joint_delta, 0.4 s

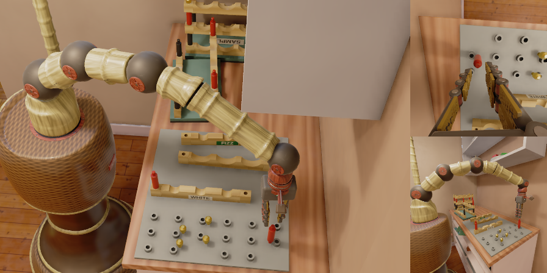R joints 16 50 16 48 0 66 -118, 796 -214 146, 0 0 -100, -98 -22 0, 28. Torso joints 234. Base. Camera 780 -1079 1484, -14 64 -76, 98 21 -1

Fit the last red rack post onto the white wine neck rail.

R500503500497500494500500 B500500500
